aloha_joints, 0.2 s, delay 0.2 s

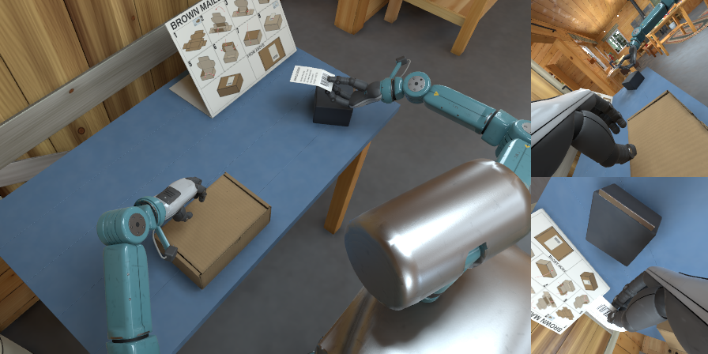R joints -8 74 14 95 -51 32 -54, 559 -465 1005, 87 41 27, 20 22 -96, 0, tips 15 41 124, 21 53 125, 4 53 125. L joints 66 25 -42 87 88 -70 -37, 557 38 976, 7 -33 -94, -18 92 -34, 30, tips 15 -25 124, 21 -69 125, 4 -69 125. Torso joints 258. Base. Camera 119 324 1823, 36 -44 -82, -74 -67 3
[1.150, 0.432, -0.727, 1.511, 1.533, -1.213, -0.650, 0.31, 0.015, -0.025, 0.124, 0.021, -0.069, 0.125, 0.004, -0.069, 0.125, -0.140, 1.298, 0.236, 1.664, -0.886, 0.561, -0.940, 0.00, 0.015, 0.041, 0.124, 0.021, 0.053, 0.125, 0.004, 0.053, 0.125, 0.258, 0.000, 0.000, 0.000]

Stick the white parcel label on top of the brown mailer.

[1.150, 0.433, -0.727, 1.511, 1.533, -1.213, -0.650, 0.31, 0.016, -0.025, 0.124, 0.021, -0.069, 0.125, 0.004, -0.070, 0.125, 0.347, 1.271, -0.361, 1.840, -0.961, 0.113, -0.653, 0.00, 0.015, 0.044, 0.123, 0.021, 0.051, 0.124, 0.004, 0.052, 0.125, 0.258, 0.000, 0.000, 0.000]
